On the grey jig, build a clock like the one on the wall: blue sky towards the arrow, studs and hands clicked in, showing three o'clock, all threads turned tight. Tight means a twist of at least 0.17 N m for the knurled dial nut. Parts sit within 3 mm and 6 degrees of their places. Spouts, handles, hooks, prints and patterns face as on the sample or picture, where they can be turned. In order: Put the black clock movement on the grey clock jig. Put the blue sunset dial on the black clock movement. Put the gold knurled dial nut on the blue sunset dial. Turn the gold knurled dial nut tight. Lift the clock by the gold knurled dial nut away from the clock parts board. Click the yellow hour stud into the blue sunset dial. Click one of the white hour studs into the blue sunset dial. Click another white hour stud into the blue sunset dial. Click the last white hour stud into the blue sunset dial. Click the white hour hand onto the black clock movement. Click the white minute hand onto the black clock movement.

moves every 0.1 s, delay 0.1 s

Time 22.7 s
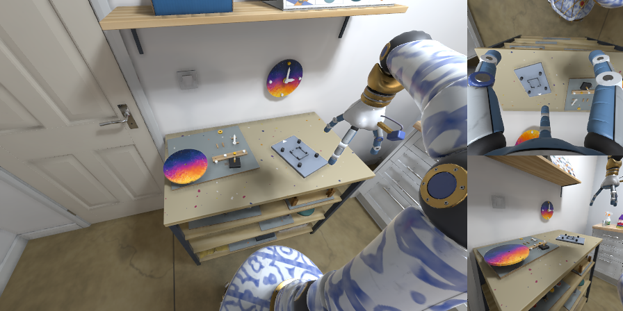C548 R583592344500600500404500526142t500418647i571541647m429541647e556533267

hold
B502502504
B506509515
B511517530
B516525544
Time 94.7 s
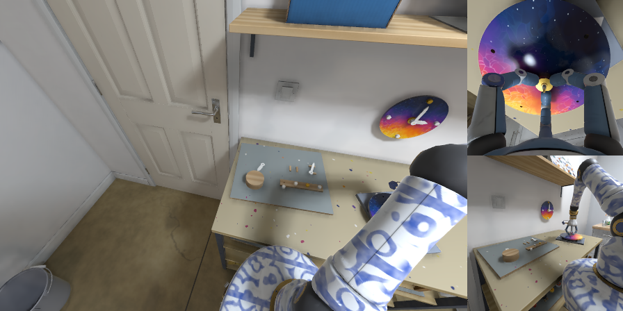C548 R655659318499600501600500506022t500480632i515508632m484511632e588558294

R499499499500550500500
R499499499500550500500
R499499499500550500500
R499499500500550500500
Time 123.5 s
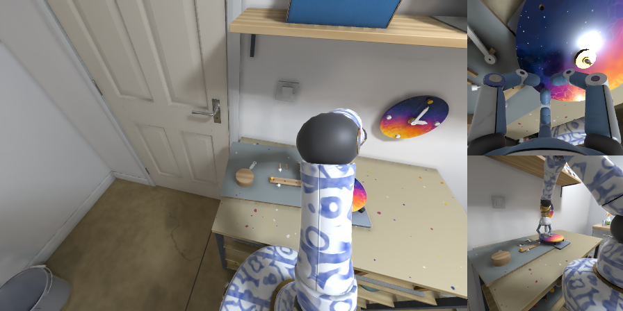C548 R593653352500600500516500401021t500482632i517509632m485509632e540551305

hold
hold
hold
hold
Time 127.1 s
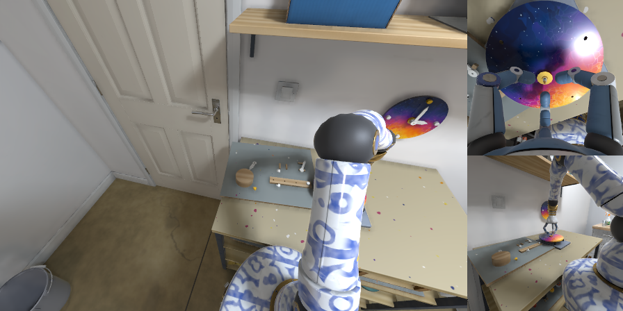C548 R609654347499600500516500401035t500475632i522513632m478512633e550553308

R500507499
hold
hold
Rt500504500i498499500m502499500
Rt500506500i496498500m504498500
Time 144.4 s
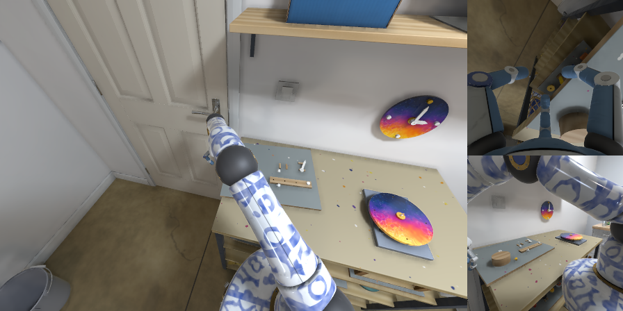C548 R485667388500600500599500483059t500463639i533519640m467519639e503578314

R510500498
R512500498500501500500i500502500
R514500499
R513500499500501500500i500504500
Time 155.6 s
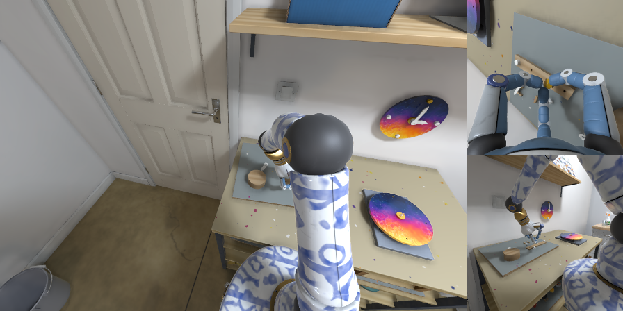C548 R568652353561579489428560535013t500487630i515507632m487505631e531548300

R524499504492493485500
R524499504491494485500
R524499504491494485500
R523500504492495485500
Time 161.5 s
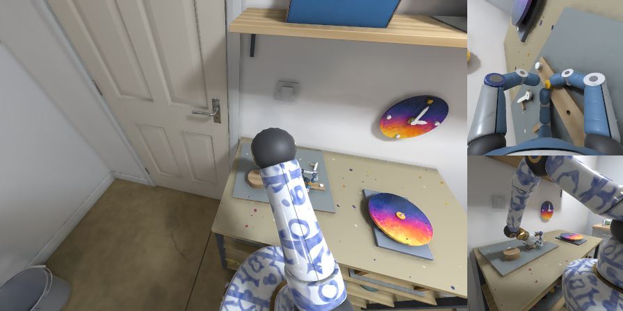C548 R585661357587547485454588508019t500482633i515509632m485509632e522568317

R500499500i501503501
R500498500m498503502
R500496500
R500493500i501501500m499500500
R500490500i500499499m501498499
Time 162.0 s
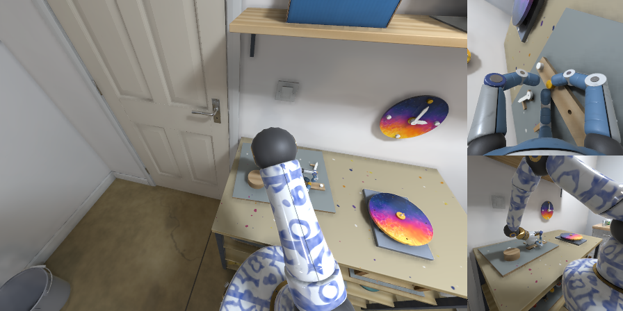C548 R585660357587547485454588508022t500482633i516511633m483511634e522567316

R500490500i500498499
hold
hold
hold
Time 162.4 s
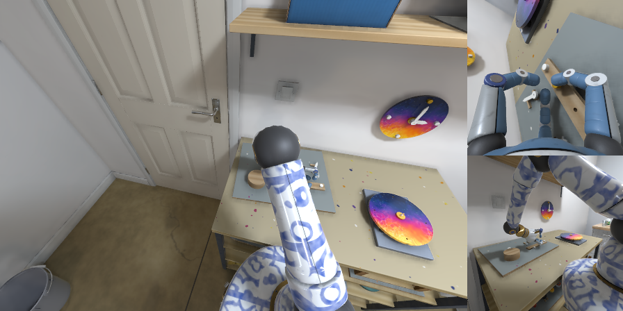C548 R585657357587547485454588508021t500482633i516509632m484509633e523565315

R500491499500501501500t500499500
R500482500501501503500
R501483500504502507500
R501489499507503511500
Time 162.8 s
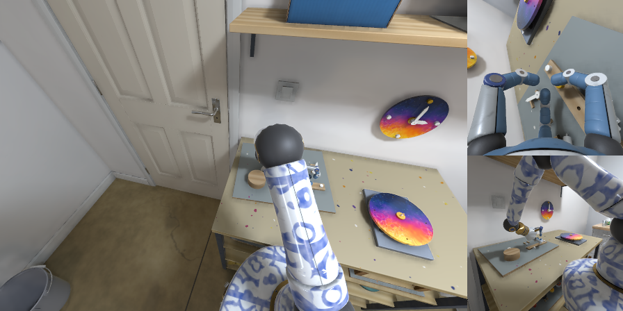C548 R585652357585550485451586510021t500481633i516509632m484509633e525560311

R501494499507504514500
R500496500507504515500
R500497500507504515500
R501498499507505515500
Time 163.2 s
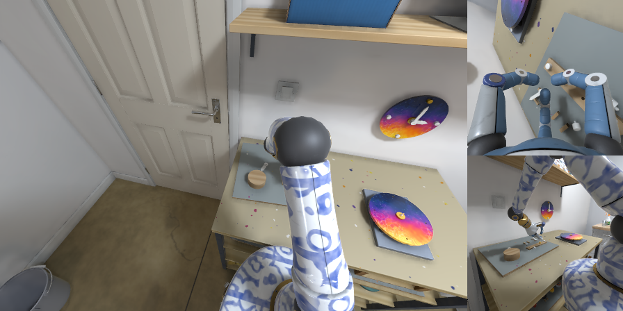C548 R585650356572568487435573522021t500481633i516509632m484509633e533552305

R501498500507505516500
R501498500507505516500
R501498499506506515500
R501498499506506515500
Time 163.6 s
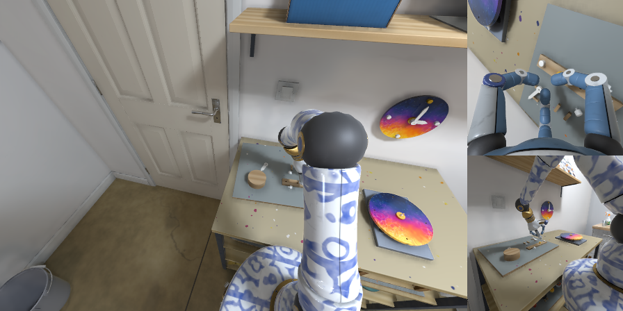C548 R584650356553584491422553535021t500481633i516509632m484509633e542546299

R501498500506506516500
R501497500505506516500
R501498500504506516500
R501499500504506516500
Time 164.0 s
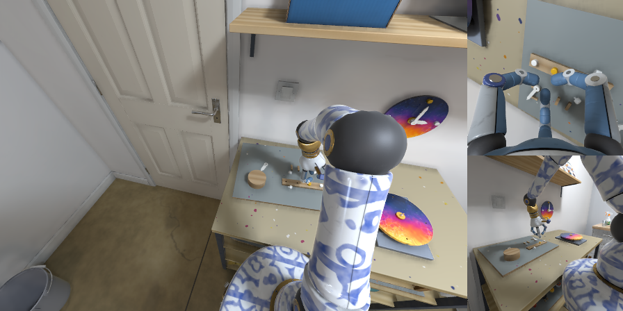C548 R584649356531595494416530546021t500481633i516509632m484509633e550544295

R502499499504506516500
R501500499504506515500
R501503499503506513500
R501507500502505511500
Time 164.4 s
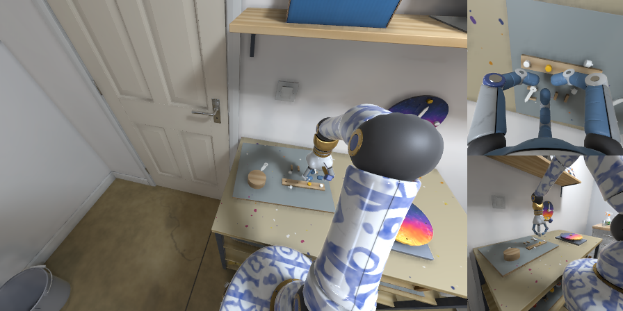C548 R584649356508600498417508555021t500481633i516509632m484509633e557543293

R501510500501502507500e506504505
R500511499e501503505
R499507499
hold
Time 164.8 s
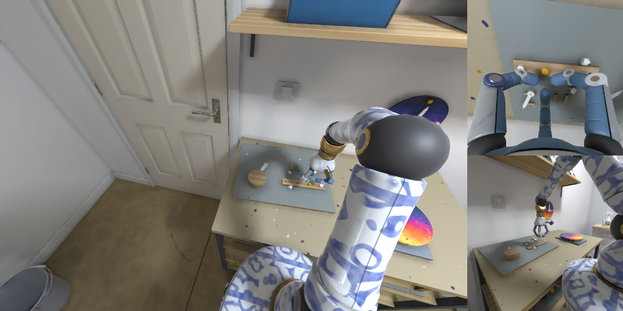C548 R584654356500600500418500557021t500481633i516509632m484509633e559545295

hold
hold
hold
R500508501
R500517501
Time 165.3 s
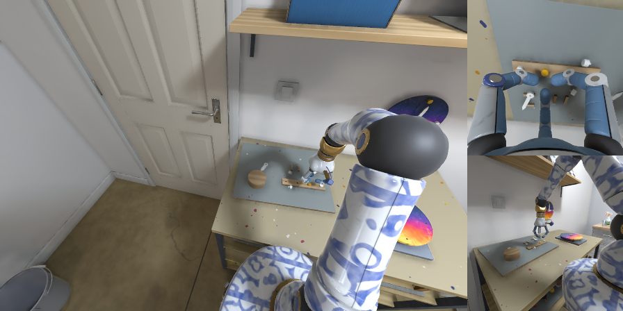C548 R584655356500600500418500557021t500481633i516509632m484509633e560546296

R500520501501501500500
R500518500t500503500i498499500m503498500
R500512500t500505500i496498500m504497500
R500506500t500505500i496498500m504497500
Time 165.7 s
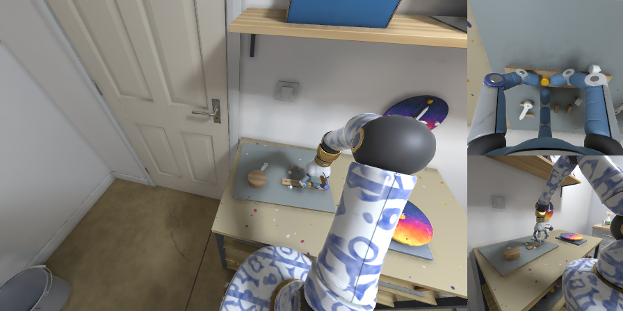C548 R584663357500600500418500558016t500484633i515508632m486508633e561548299

Rt500505500i496498500m505497500
Rt500499500i496498500m501500500
Rt500500499i499500500m501500499
R500501500t500507495i491495493m511494492
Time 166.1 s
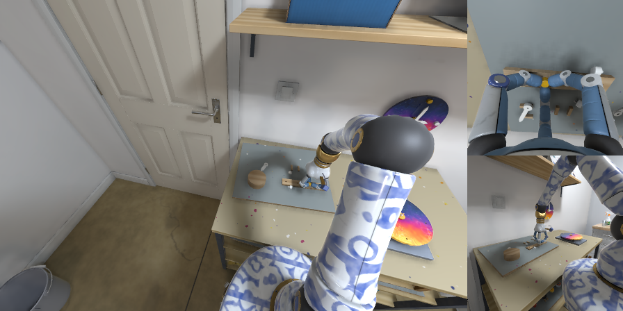C548 R584663357500600500418500558012t500485633i512507633m488507633e561548299

Rt500514491i484491486m518490485
Rt500513491i483490485m518490485
R500499500
R500493500
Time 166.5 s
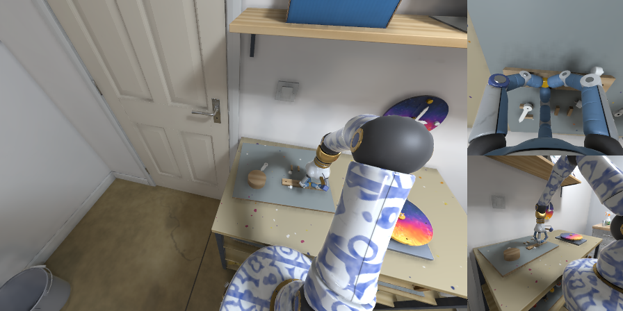C548 R584664357500600500418500558009t500487632i511507632m489506632e561548299

R503487500
R515483497
R528483494
R539487491
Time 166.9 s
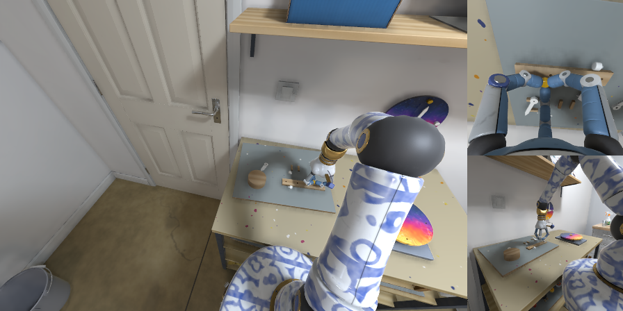C548 R590657355500600501418500558009t500487632i511507632m489506632e563546296

R545491490
R548494489
R548495489
R548494489
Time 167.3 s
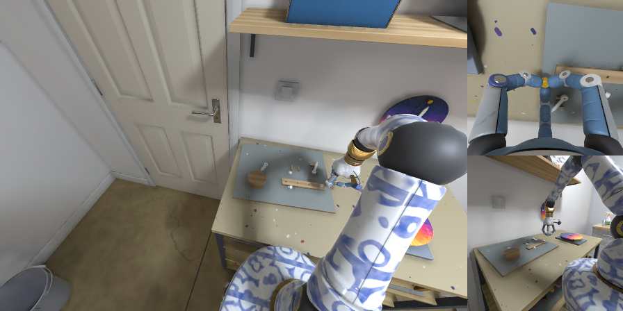C548 R611654350500600501418499558009t500487632i511507632m489506632e572548294

R548495489500500500500
R548495489
R548495489
R548495489
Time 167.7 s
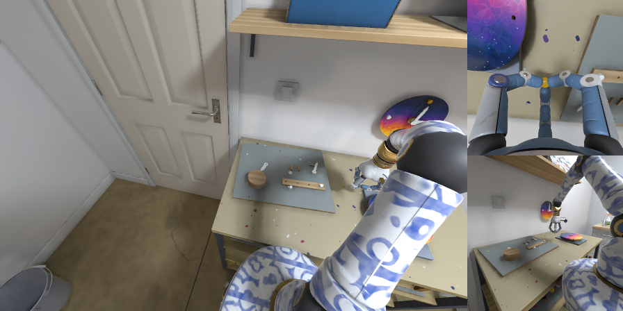C548 R632651345499600500418499557009t500487632i511507632m489506632e582553293

R548495489
R547495489t500514490i481489483m519488483
R545496490t500516489i479488481m521487480
R539501492500500500500t500517487i478487478m523486477
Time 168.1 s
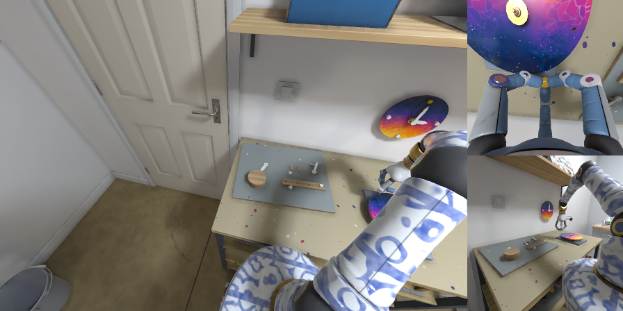C548 R653649340499600500418499558009t500487632i511507632m489506632e593561293

R531505493
R518508496t500516488i479487480m521486479
R506510499t500514489i481489482m519487482e502506505
R500507500t500512491i484490485m517489485e498502504
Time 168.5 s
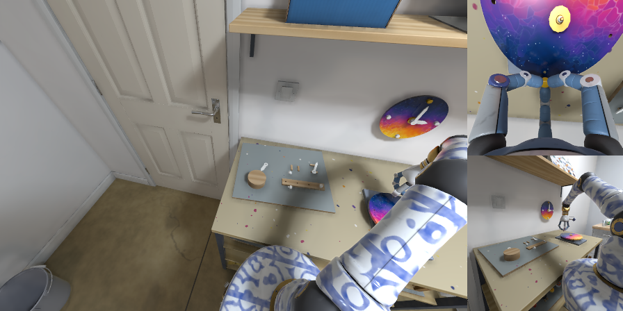C548 R662652338499600500418499558009t500487632i511507632m489506632e599568294

hold
hold
hold
hold
hold
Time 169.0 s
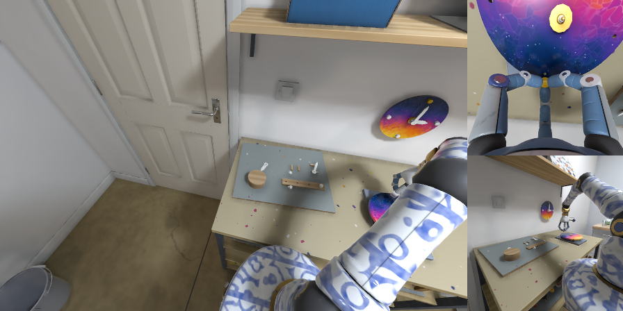C548 R662653338499600500418499558009t500487632i511506632m489506632e599568294

hold
R500501500
R500503499500499500500
R500505499
R500505499
R500505500
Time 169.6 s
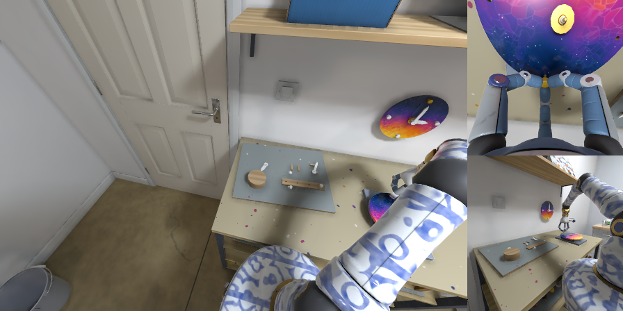C548 R662655338499600500418499557009t500487632i511506632m489506632e599568294

R500504500
R500503500
R499503500
R500502500
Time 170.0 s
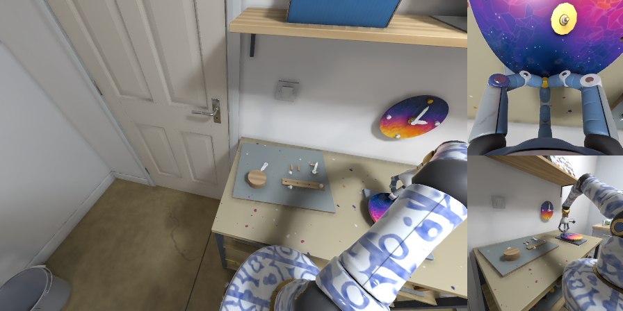C548 R662656338499600500418499557009t500487632i511506632m489506632e599569294

R500502500
R500503500
R500503500
R500502500
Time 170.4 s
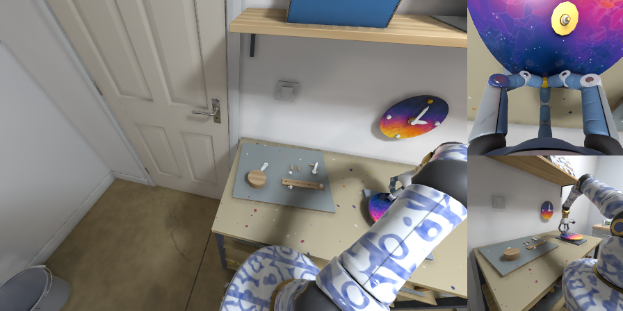C548 R662658338499600500418499557009t500487632i511506632m489506632e600569294

R500502500
R500503500t500514490i481489483m519487483
R500504500t500516488i479488480m521486480
R500505500t500517487i478487478m523485477
R500506500i478487477
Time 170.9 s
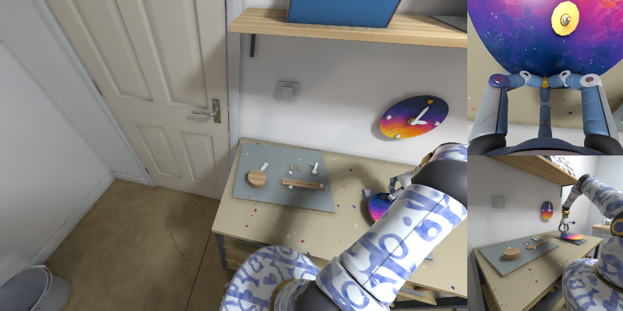C548 R662658338499600501418499557009t500487632i511507632m489506632e600569294

R500507500
hold
hold
R500503500t500511493i485491488m515490488
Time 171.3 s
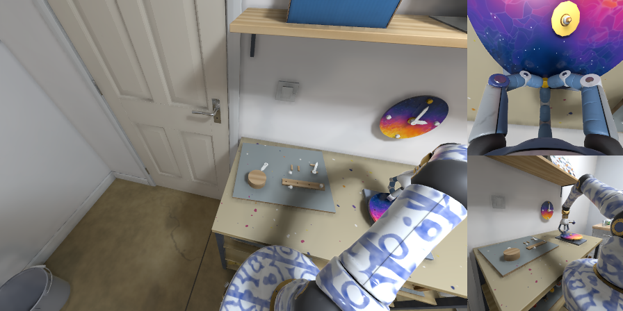C548 R662658338499600501418499557009t500487631i511507631m489506632e600569295

R500499500500500500500t500502499i497498498m503498498
Rt500499500i501500500m499500500
Rt500498500i501501500m499501500
Rt500498500i502501500m498501500
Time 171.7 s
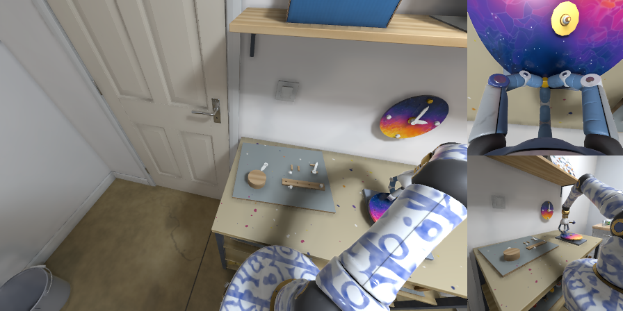C548 R662658338499600501418499557013t500485632i512507632m488507633e599569294

Rt500498500
R500498500t500498500i502501500m498501500
R499490500m498501500
R494482502t500498500i502501500m498502500
R476484506m498501500
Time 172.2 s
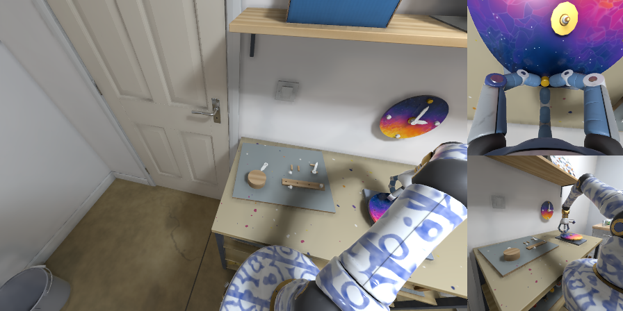C548 R661655338500600501418499557017t500483632i514508632m486508633e598567294

R459489510
R450493511
R449496512
R448497513
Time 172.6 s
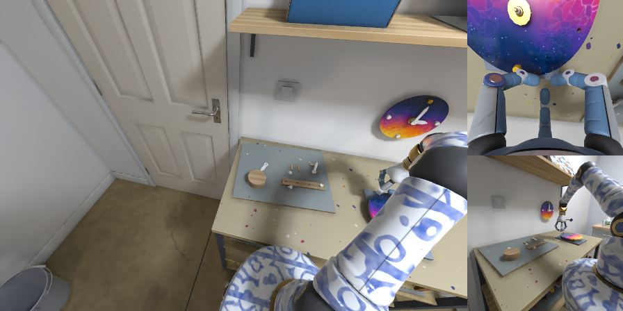C548 R644651343500600501418500557020t500482632i515509632m484509633e586555293

R448497513
R449497512
R449497512
R448498512499500500500
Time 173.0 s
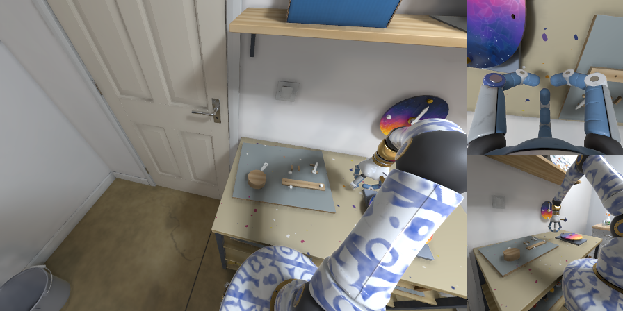C548 R620650348500600501418500557020t500482632i515509632m484509633e574548293

R450499512
R456501511
R464505509
R479509505
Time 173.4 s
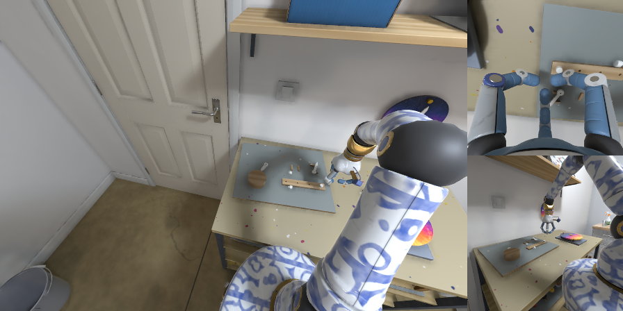C548 R600650354501600500418500557020t500482632i515509632m484509633e565545293

R492511501
R499507500
R500502500
hold
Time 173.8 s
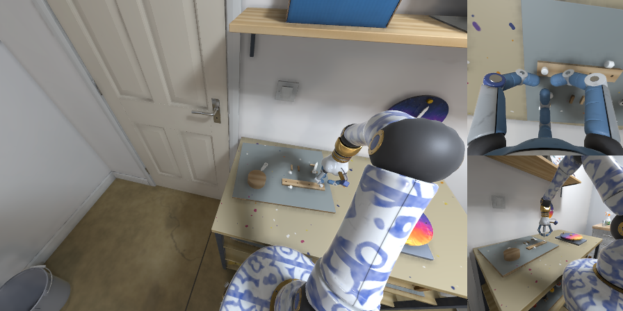C548 R596653354500600500418500557020t500482632i515509632m484509633e565546294

hold
hold
R500509500
R500518500
R500520500
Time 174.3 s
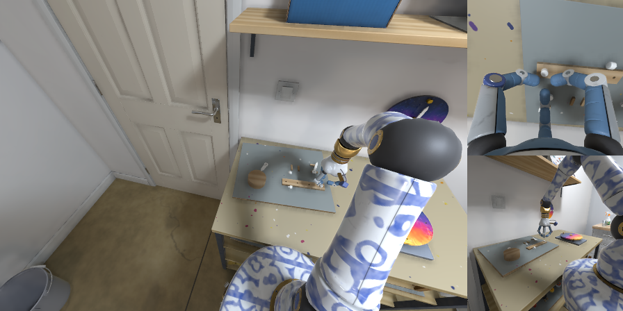C548 R596658354500600500418500557020t500482632i515509632m484509633e566548296

R500518500501500500500t500503501i498499501m503499500
R500513499t500505501i496498501m504498500
R500506500m504498500
R500502500t500505500i495497500m504497500
